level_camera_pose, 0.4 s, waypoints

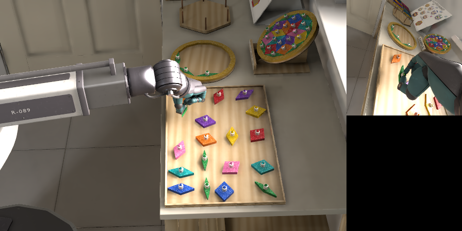R -13 1111 1215, 0 100 -1, 49 0 87, 0, tips 18 36 104, 19 58 104, 7 33 77, -8 30 70, -17 31 62. Camera 1154, -3 68 73, 100 4 0
R497778554500600499549500587000t500500500i500500500m500500500r500500500l500500500

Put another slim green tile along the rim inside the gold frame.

R498778591501600500576500565000t500501499i500497498m500500501r500500498l501500501
